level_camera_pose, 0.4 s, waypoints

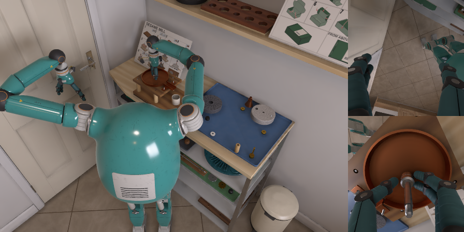R -117 1049 1339, 0 100 0, -23 0 97, 29, tips 0 -24 145, 12 23 147, -12 23 146. L -539 959 1061, 1 100 0, 93 -1 -37, 126, tips 0 75 145, 12 -74 147, -12 -74 147. Base. Camera 1198, 0 73 69, 100 0 0
R471762585500600500477500597029t500500500i500500500m500500500 L365740515501600500593499463126t500500500i500500500m500500500 B500500500

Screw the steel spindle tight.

R471762585500600500450500587029t500501500i500499500
